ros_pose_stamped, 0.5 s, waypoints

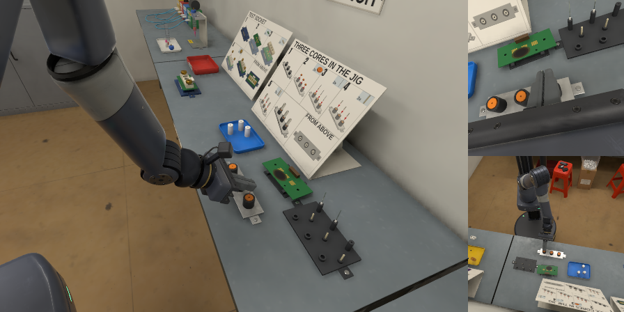R 566 113 80, 81 -21 -55, -25 -97 0, 1. Base. Camera 288 -196 516, 46 62 -64, 82 -57 3
pose: {position: {x: 0.5664, y: 0.1129, z: 0.0805}, orientation: {x: 0.874, y: -0.111, z: 0.470, w: 0.062}}
gripper: {position: 0.0007}
base: {forward: 0.0000, left: 0.0000, turn_left: 0.000}

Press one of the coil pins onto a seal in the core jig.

pose: {position: {x: 0.5652, y: 0.1113, z: 0.0565}, orientation: {x: 0.874, y: -0.112, z: 0.470, w: 0.062}}
gripper: {position: 0.0036}
base: {forward: 0.0001, left: 0.0001, turn_left: 0.000}
